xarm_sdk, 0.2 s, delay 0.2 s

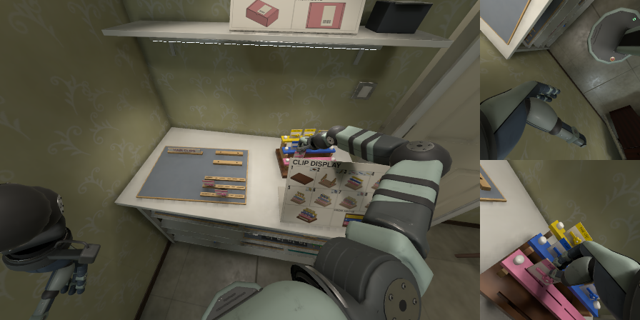R 521 -570 145, 7 -4 -100, 92 -39 8, 0, tips 12 33 104, 20 43 106, 5 44 105, -8 36 46. L 265 248 337, -71 44 -55, -62 0 79, 81, tips 13 10 103, 18 -89 104, 3 -90 105, -11 -90 102. Base. Head -26 47. Camera 125 -37 717, 61 -29 -73, -43 -90 0
right.set_servo_cartesian([521.3, -570.3, 145.0, 175.7, 0.4, 67.1])
right.set_gripper_position(0)
right.move_thumb(12.4, 32.8, 104.2)
right.move_index(20.1, 42.8, 105.6)
right.move_middle(5.3, 44.4, 105.1)
right.move_ring(-8.4, 36.5, 46.4)
left.set_servo_cartesian([265.0, 248.0, 337.3, 125.1, 16.1, -111.2])
left.set_gripper_position(850)
left.move_thumb(12.6, 10.3, 103.3)
left.move_index(17.7, -89.0, 104.3)
left.move_middle(3.4, -89.5, 105.3)
left.move_ring(-10.6, -90.1, 102.1)
base.move(0.0, 0.0, 0.0)
head.move(-25.7, 47.1)

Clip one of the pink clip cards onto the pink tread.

right.set_servo_cartesian([521.1, -570.0, 141.6, 175.3, 1.9, 65.1])
right.move_thumb(13.5, 41.7, 101.1)
right.move_index(18.5, 37.3, 103.5)
right.move_middle(5.0, 41.0, 103.5)
right.move_ring(-8.4, 36.5, 46.3)
left.set_servo_cartesian([265.0, 248.1, 337.3, 125.0, 16.1, -111.2])
